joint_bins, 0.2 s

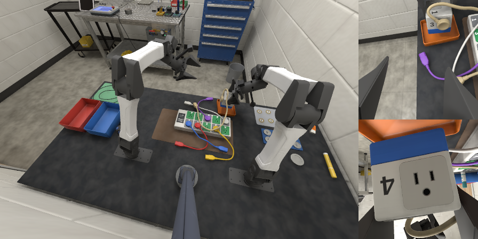R joints 4 26 84 60 39 -83, 469 -163 100, 5 79 -62, -100 0 -8, 71. L joints 12 29 68 54 41 97, 493 45 238, 15 -81 -57, -91 11 -40, 73. Camera -91 15 633, 54 12 -83, 21 -98 0

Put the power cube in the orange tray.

128 128 128 128 128 128 215 128 128 128 128 128 128 249
